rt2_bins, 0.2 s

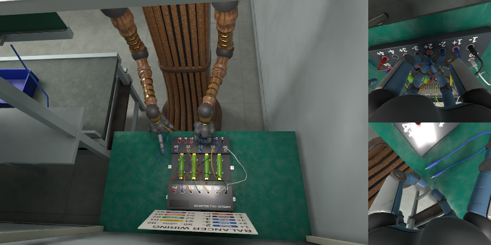R 402 -139 54, 5 1 -100, 14 -99 0, 21, tips 0 -20 163, 146 0 157, 0 21 163, -147 0 157. L 462 138 84, 25 -6 -97, -55 81 -19, 6, tips 0 13 178, 13 -1 178, 0 -13 177, -13 1 178. Base. Camera 931 175 1466, -39 -11 -92, -4 99 -10

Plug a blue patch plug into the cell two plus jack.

0 128 128 128 128 128 128 227 128 128 128 128 128 128 128 128 128 128 128 128 128 127 124 128 128 128 255 128 128 128 128 128 128 128 128 128 128 128 128 128 128 128
